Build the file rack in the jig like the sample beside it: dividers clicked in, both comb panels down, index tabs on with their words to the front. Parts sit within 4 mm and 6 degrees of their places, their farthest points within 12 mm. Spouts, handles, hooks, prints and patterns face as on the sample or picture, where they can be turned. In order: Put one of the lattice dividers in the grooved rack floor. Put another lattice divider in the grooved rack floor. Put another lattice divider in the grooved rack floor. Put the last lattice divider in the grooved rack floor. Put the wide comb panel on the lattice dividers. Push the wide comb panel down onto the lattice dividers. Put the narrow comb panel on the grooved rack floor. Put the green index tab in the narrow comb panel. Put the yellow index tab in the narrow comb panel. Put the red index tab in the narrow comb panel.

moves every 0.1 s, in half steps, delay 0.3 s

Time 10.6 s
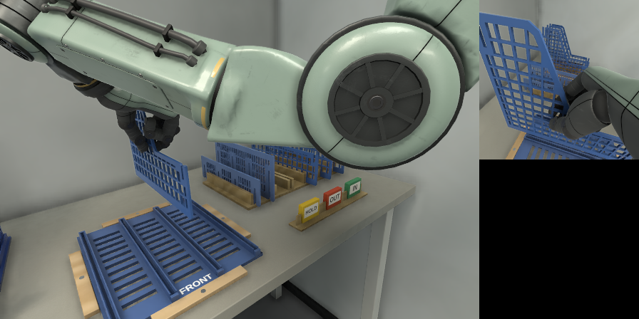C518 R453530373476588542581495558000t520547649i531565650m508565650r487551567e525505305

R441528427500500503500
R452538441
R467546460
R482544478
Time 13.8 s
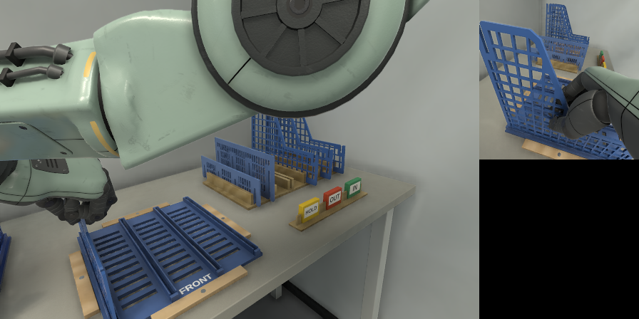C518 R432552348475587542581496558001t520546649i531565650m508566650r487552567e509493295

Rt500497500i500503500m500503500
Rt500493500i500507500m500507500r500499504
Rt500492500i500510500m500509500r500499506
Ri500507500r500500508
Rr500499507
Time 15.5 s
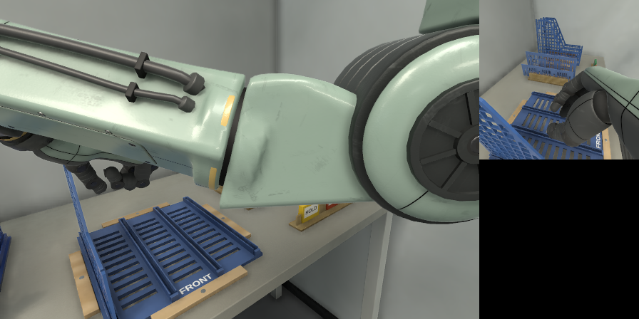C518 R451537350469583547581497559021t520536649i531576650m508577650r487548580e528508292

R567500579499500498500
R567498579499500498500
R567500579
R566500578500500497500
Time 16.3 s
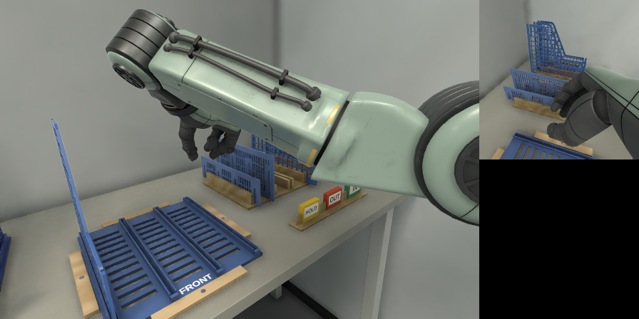C518 R481537385472585545580496559021t520536649i531576650m508577650r487548580e548516302

R566500578500500497500
R566498578499500498500
R566498578499500498500
R566498578500500497500
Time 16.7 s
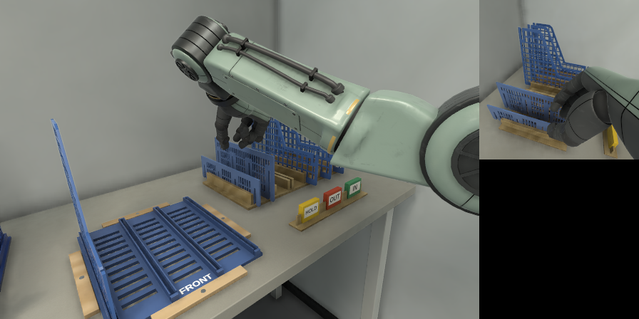C518 R494537400473586544580496559021t520536649i531576650m508577650r487548580e554517306

R564498579500500497500
R566500581499500498500
R564500579499500498500
R565498576
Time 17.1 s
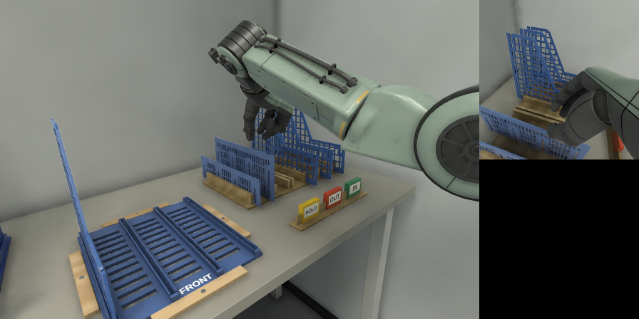C518 R509537418474587542580495560021t520536649i531576650m508577650r487548580e558517312

R562498573500502497500
R549500561
R534498545499500498500
R520500525
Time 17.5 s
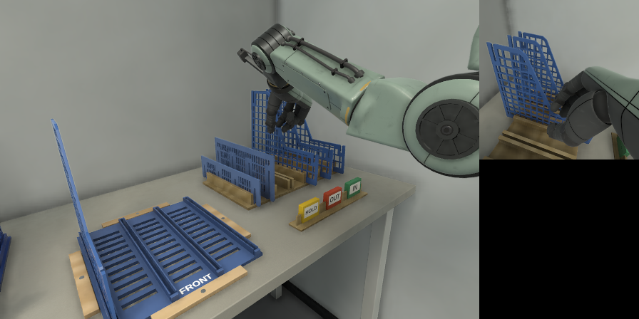C518 R525537437475588541580495560021t520536649i531576650m508577650r487548580e560515320

hold
R500500500
hold
hold
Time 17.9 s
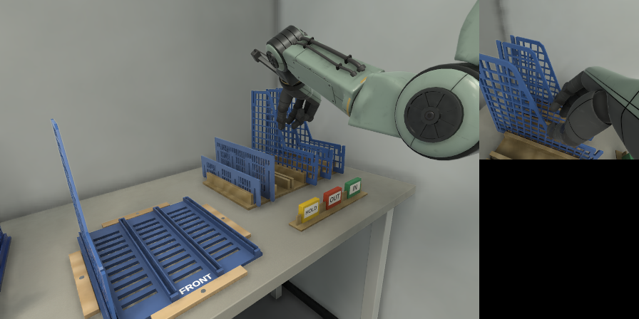C518 R532537446476588540580495560021t520536649i531576650m508577650r487548580e561512327

R493514508
R485530517
R479542525503502500500
R477548529
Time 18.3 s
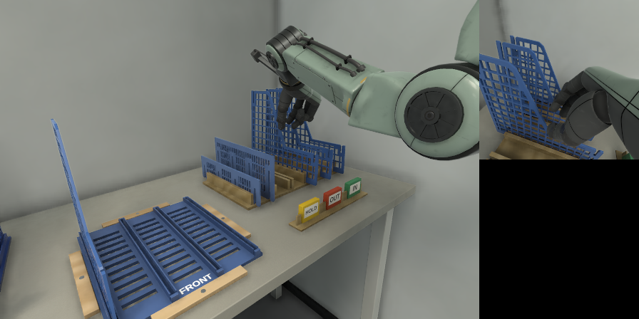C518 R532537446476588540580495560021t520536649i531576650m508577650r487548580e561512327

R479544525
R482538519t500502500i499497500m500499500
R485528517t500505500i499494500m500496500
R490522513t500505500
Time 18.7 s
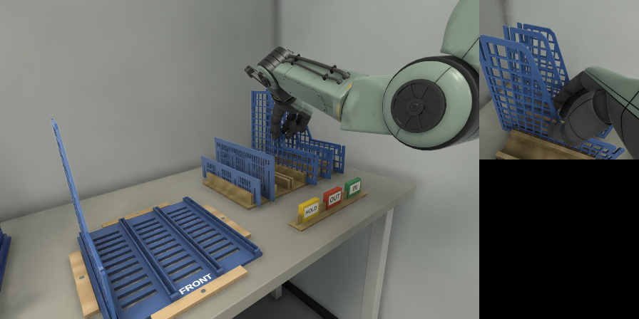C518 R528547451476588541580494559021t520536649i531576650m508577650r487548580e559511330

R495512507t499505500i500494500m500495500
Rt499505500i500494500m500495500
Rt500505500i500494500m500495500
Rt500505500i500493499m500495500
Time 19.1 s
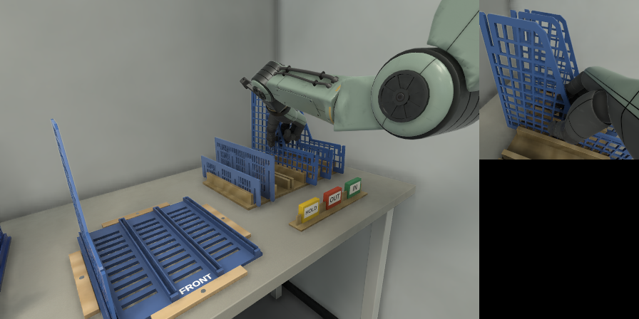C518 R525553455476588541580494559013t520540649i530571650m508573650r487548580e556508334

Rt500505499m500495500
Rt500501499i500499499m500495500
Rt500503499i500498499m501500500
Rt501507498i499496499m500500499r500500499
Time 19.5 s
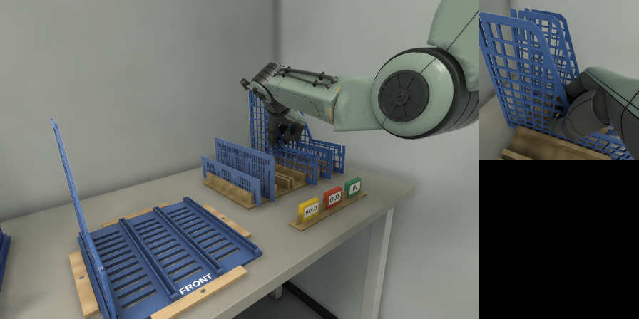C518 R525553455476588541580494559002t519544649i531565651m508567650r487548580e556508334

Rt501511497i499494498m500498498r500500497
Rt501512497i498493498m499496498r500500496
R500498500
R500488500r500500497
R500476500r500500497
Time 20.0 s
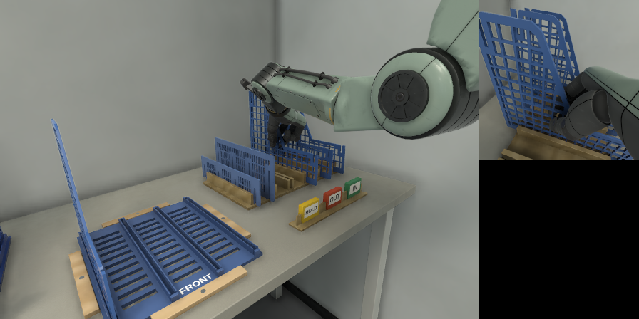C518 R525553455476588541580494559000t520545649i531564650m508566649r487549578e556508334

R498462501r500500497
R498456501r500501497
R500462500r500501497
R502474499
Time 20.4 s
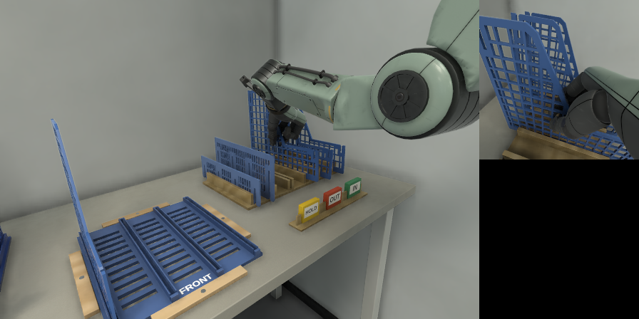C518 R525551455476588541580494559000t519546649i531564651m508565649r487549574e556508334

R500486500r500501497
R500496500
hold
Rr499502499
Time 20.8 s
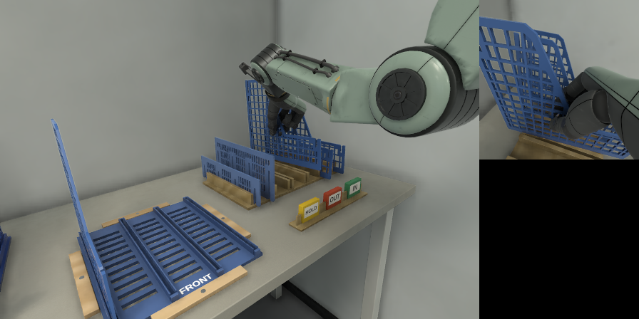C518 R525543455476588541580494559000t519546649i531564651m508566650r487550570e556508334

R499496498
R494482492
R486464483
R476442470
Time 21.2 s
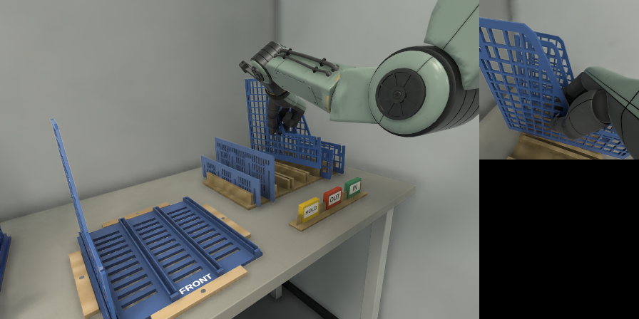C518 R525542455476588541580494559000t519546649i531564651m508566650r487551568e556508334

R468426461
R461420452498500501500
R455426444498502501500
R448442436
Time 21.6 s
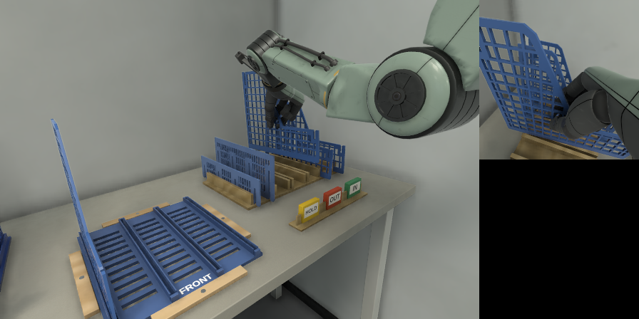C518 R522535451476588541580494559000t519546649i531564651m508566650r486552568e555508333

R442458429
R437478422500500503500
R434492419
R433500418
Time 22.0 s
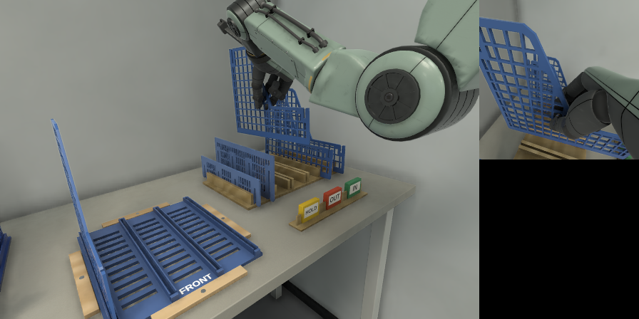C518 R512519439476588542581495558000t519546649i531564651m508566650r486552568e549508330

R432502419498502501500
R433508421
R433516421
R436522421
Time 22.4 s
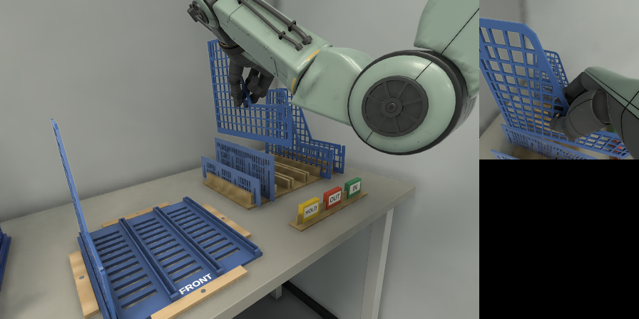C518 R498516422475587542581495558000t519546649i531564651m508566650r486552568e544509323

R439526421500500503500
R438530424
R438532424
R438534424498502501500
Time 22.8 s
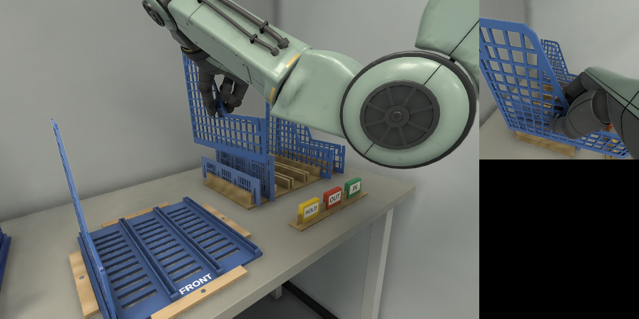C518 R483520404475587542582496557000t519546649i531564651m508566650r486552568e539510315

R438534424
R438532424
R438532424498500501500
R440534425
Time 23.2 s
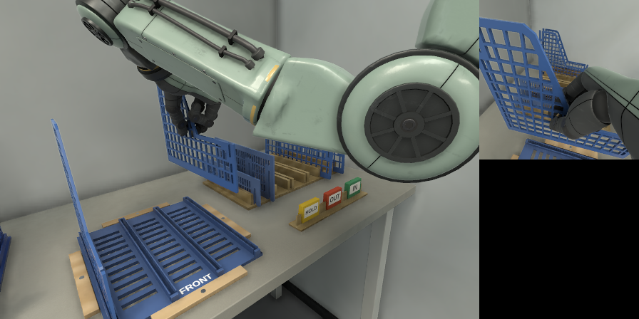C518 R470527387475587543583497556000t519546649i531564651m508566650r486552568e535509308

R442536429500500503500
R455542444
R470548460
R484544480498500501500
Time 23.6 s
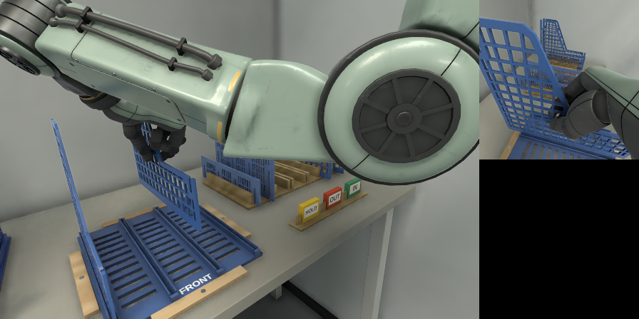C518 R456535370475587543583497555000t519546649i531564651m508566650r486552568e528507302

R495536494
R499520498
R502506499
hold
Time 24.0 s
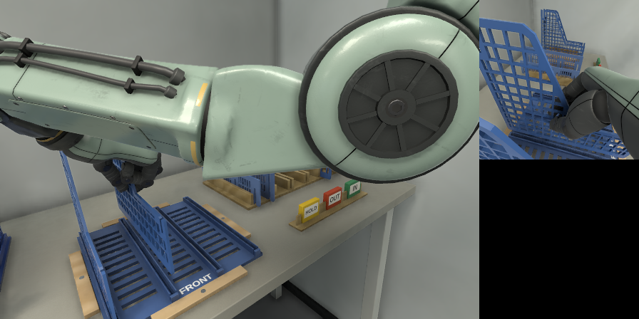C518 R448545361474586543583497555000t519546649i531564651m508566650r486552568e524504299

hold
hold
R500504500
R500508500
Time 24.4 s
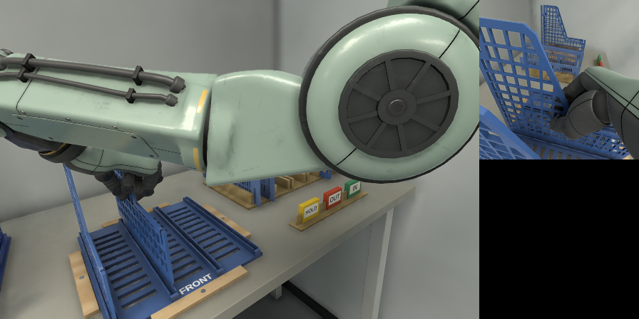C518 R448548360474586543583498555000t519546649i531564651m508566650r486552568e524505299

R502510499498502501500
R502510499
R501508502
R501508502
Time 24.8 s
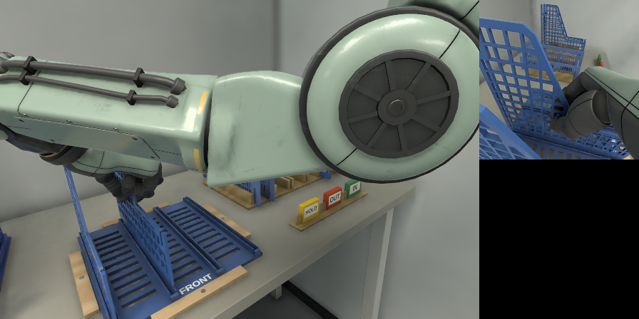C518 R448549360474587543583498555000t519546649i531564651m508566650r486552568e524505299

R502510499
R502512499t503510496i498493497
R502510499
R500506500
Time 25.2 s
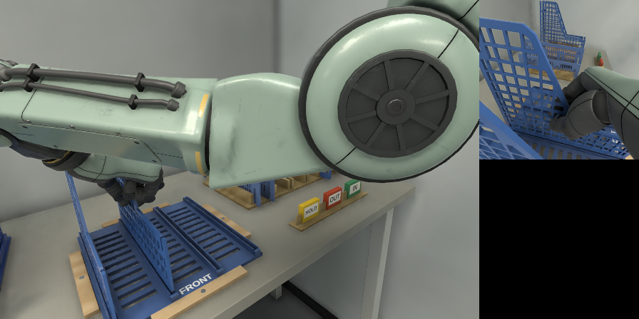C518 R448551360474587542584499554000t519546649i531564651m508566650r486552568e524505299

hold
hold
hold
R500502500t503520494i498489496m500493497r501499501
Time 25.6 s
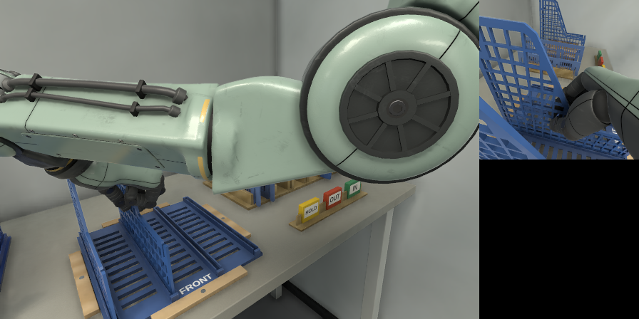C518 R448553360474587542584499554000t519546648i530563650m508565649r486552568e524505299

R500504500t505532487i497484493m499487494
R500508500t506537483i496481491m499485492
R500512500i495480490m498484491r500500499
R500516500i493481491
R500518500500500497500
Rt507537482
R505522496
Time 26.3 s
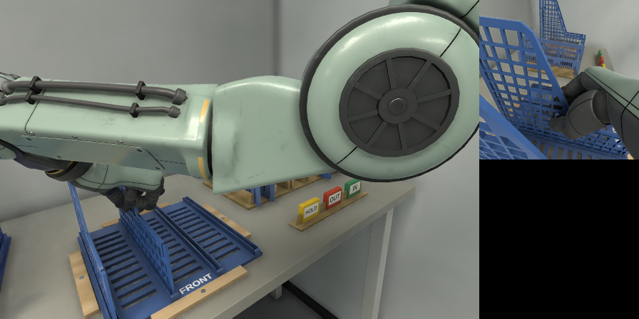C518 R448554360473586543584499554000t520547649i533562650m508565649r487551568e524504299

hold
hold
R505514496t504519493i503487495m504491496
R505506496t499500500i499500500m500499500
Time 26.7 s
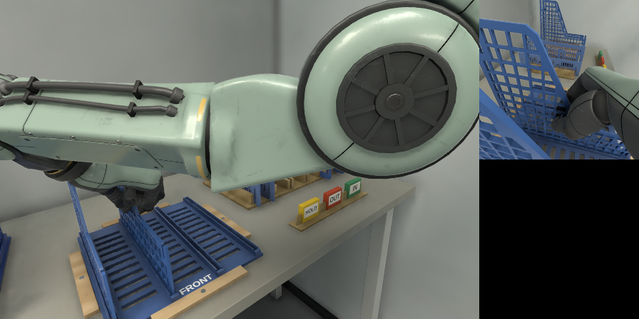C518 R448553361473586544584498554000t516547648i523563649m502565649r487551568e523504299

Rt500499500i499500500m499500500
R503504497i499501500m498501500
Rt500500499i499501499
Rt500500499i500502500m500502500r500500501
R502504499t501495500i501507500m500507500r500499504
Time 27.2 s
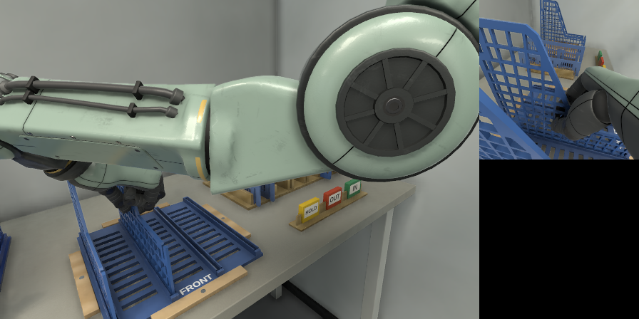C518 R448553360474586543584498554001t516545649i523564650m502566649r487551568e523504299

Rt502490500i504511500m503513500r500499506
Ri505510500m505511500r500499506
Rt502495500i504506500m504506500r500499506
R502498499i503502500m503500500r500499506
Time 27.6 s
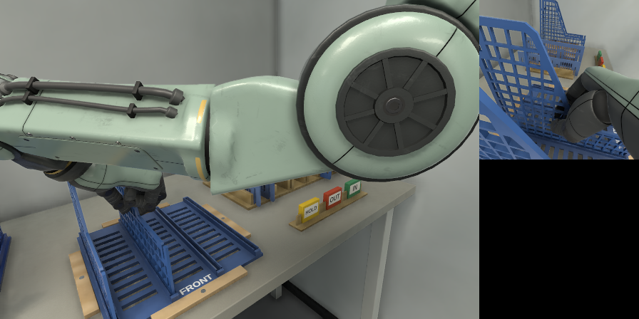C518 R448554360474587543584498554005t517543648i523567650m502568649r487551569e523504299

R508484488501502502500i503500500m502498500r500499505
R518466478504500505500t500501500
R532446469508500507500
R543434468511500507500
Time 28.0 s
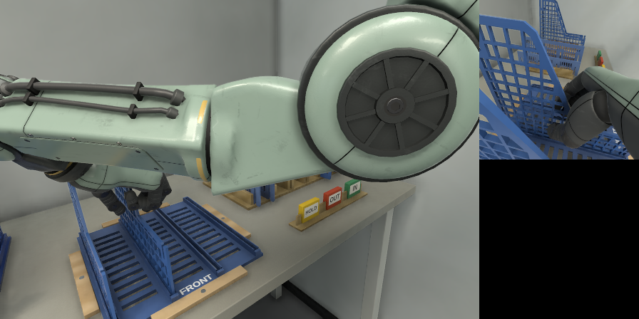C518 R448554360474587543584498554024t519535648i528577650m506579649r487549577e524504299

R556444496509500505500
R569462537
R575480568502500499500
R574494582499498498500
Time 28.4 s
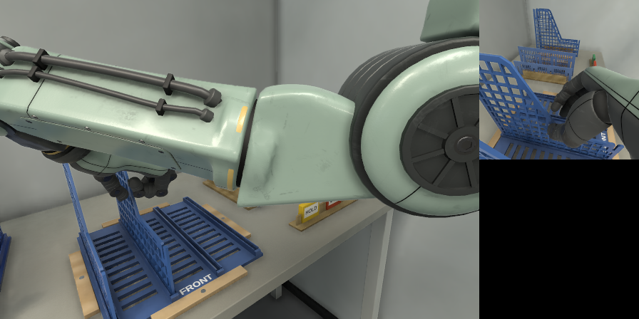C518 R453545355471584546584499554022t519536648i530576650m508577649r487549580e532510295

R572500586
R571500584499500496500
R569500585
R569500585500500497500
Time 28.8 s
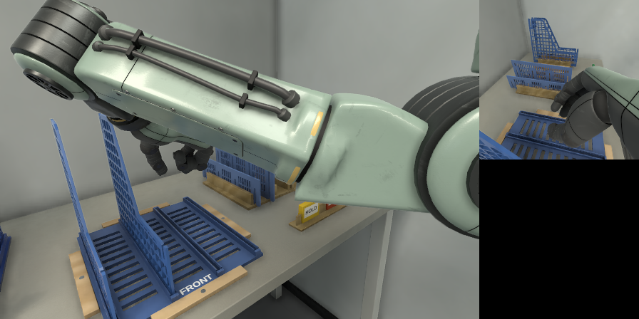C518 R470537366469583547583499555022t519536648i531576650m508577649r487549580e544515297

R571500584500498497500
R571498584500498497500
R569498585499500496500
R569500585
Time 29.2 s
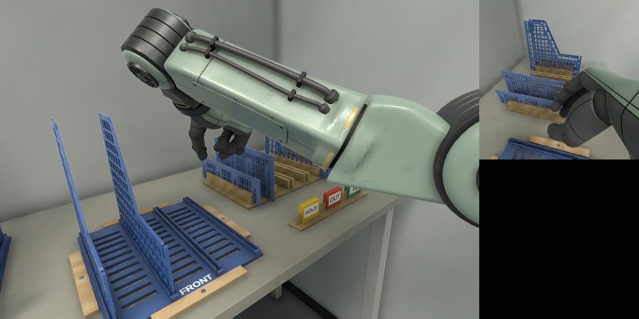C518 R486537385471584546583498556022t519536648i531576650m508577649r487549580e553517302

R568500584500500497500
R571500584500498497500
R571500584497498497500
R569498585
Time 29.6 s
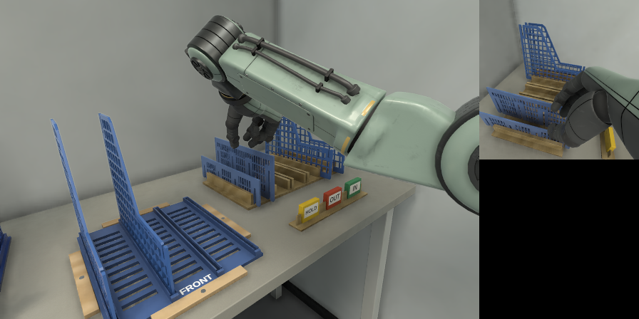C518 R501537404472585544582497557022t519536648i531576650m508577649r487549580e558518306

R569498585500500497500
R569500585500500497500
R569498585500500497500
R571498584499500496500
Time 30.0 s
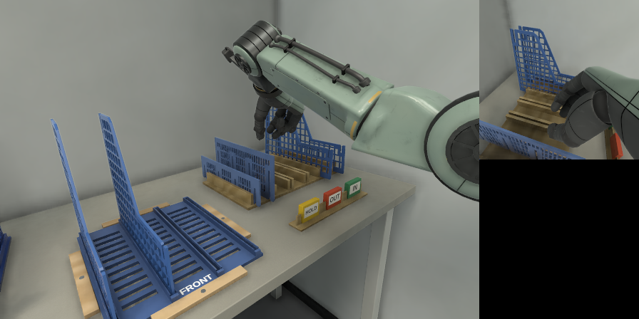C518 R515537420473586542581497558022t519536648i531576650m508577649r487549580e560517313

R568500584499498496500
R564500579
R550500562499500498500
R535498543
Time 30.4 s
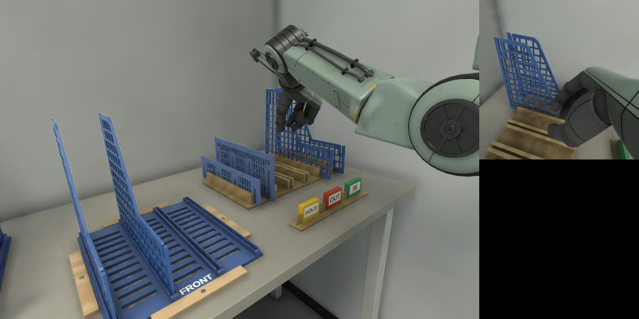C518 R531537439474587541581496559022t519536648i531576650m508577649r487549580e562514323

R519498523
hold
hold
hold
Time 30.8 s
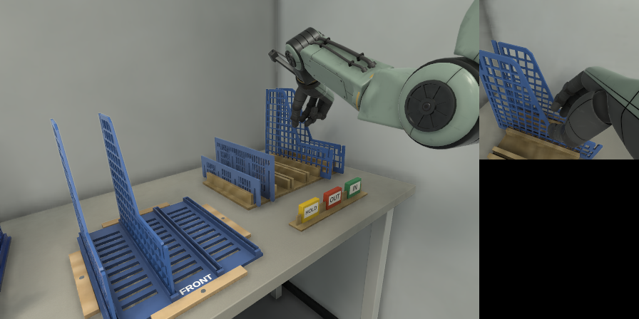C518 R544537455475588540580496560022t519536648i531576650m508577649r487549580e564511332

R492514509502500499500
R487528519
R482540525
R477546529503500500500
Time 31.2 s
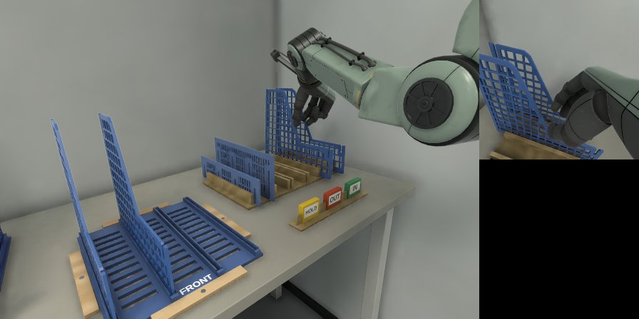C518 R545537455476588540580495559022t519536648i531576650m508577649r487549580e564511332

R479546525
R482536519i500499500
R486528514t500504500i500496500m500496500
R489522512
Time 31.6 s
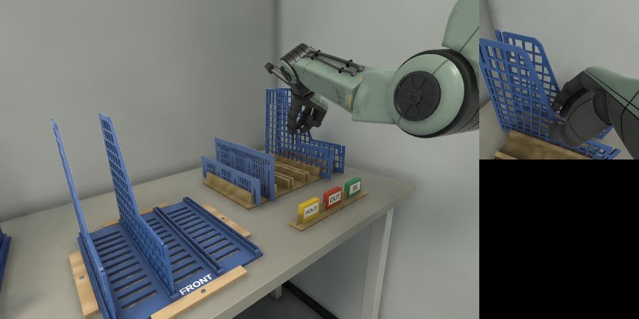C518 R541545461476588541580494559022t519536648i531576650m508577649r487549580e562508336

R495512507i500496500
Rt500504500i500496500m500496500
Ri500496500
R502500499t500503500i500496500m500496500
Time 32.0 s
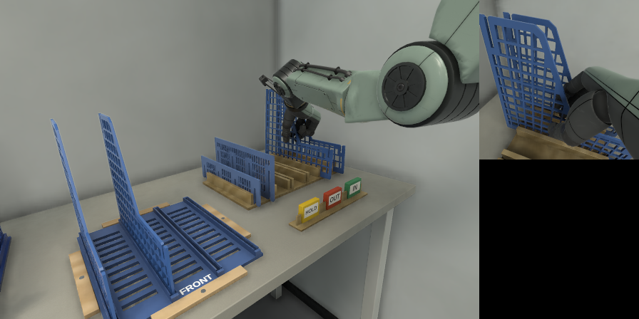C518 R538552465476588541580494559016t519539648i531573650m508574649r487549580e560506339

Rt500504500i500495500m500496500
Ri500496500m500496500
Rt500504500i500495500m500496500
Rt500499500i500501500m500496500
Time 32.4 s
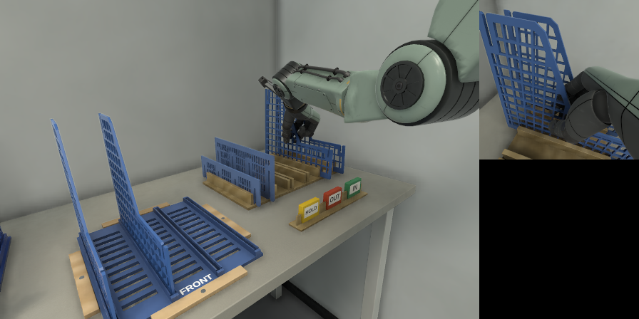C518 R538553465476588541580494559008t519542648i531569650m508570649r487549580e560506340

Ri500501500m500496500
Rt500503499i500498499m500500499
R500498500t501509498i499495499m500500499r500500498
R500488500t501513496i499493498m500498498r500500496
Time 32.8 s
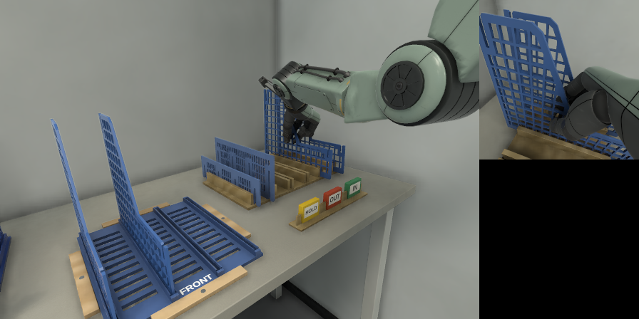C518 R538553465476588541580494559002t519544649i531565650m508566650r487549580e560506340

R500476500t501511497
R500464500t501509497m500496498r500500496
R500456500r500500497
R500462500r500500497
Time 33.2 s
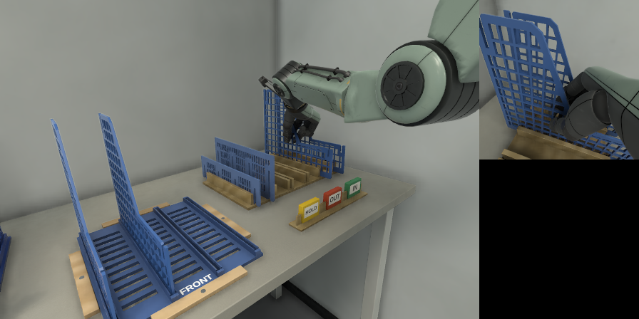C518 R538552465476588541580494559000t519546648i531565650m508566649r487549578e560506339

R498474501r500501497
R498486501
Rr500501497
hold
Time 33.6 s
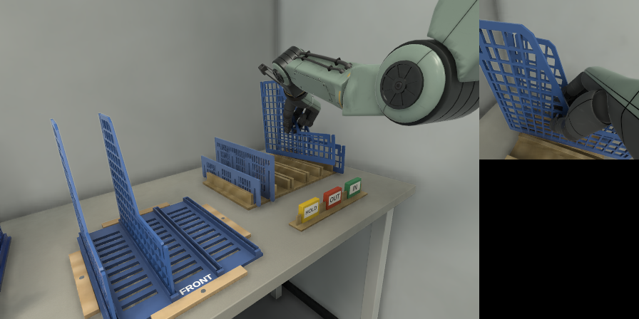C518 R538544465476588541580494559000t519546648i531564650m509565649r487549574e560506340

Rr500501497
R500498497
R491486486
R477472472
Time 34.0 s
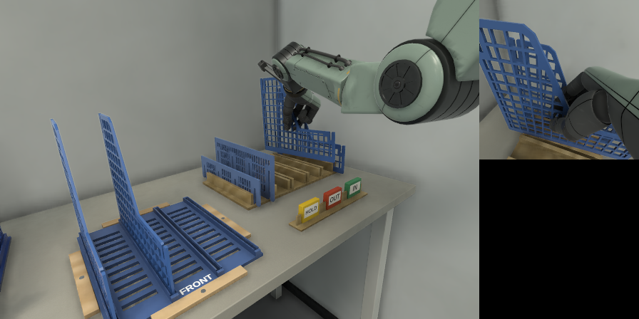C518 R538542465476588541580494559000t519546648i531564650m509565649r487550570e560505340

R463454455
R452442441
R448436436501500502500
R447436435
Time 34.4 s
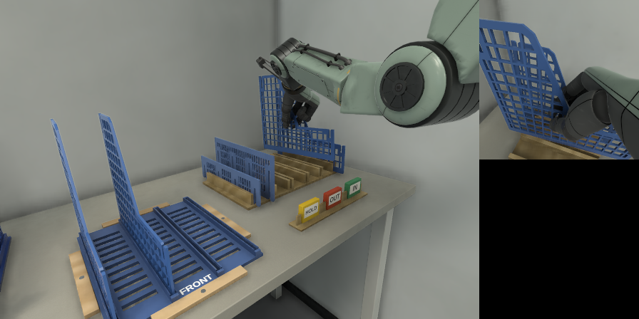C518 R535539462476588541580494559000t519546648i531564650m509565649r487551568e559506338

R443442430498502501500
R441448427
R437462422
R434474419501500502500
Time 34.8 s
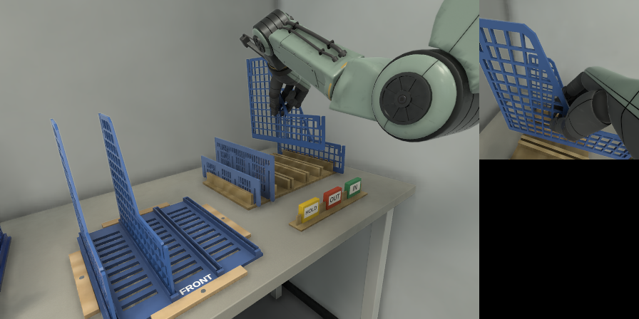C518 R524526448475587542580494559000t519546648i531564650m509565649r487551568e556509332

R433486415
R433496415
R432502416498500501500
R432508416498502501500
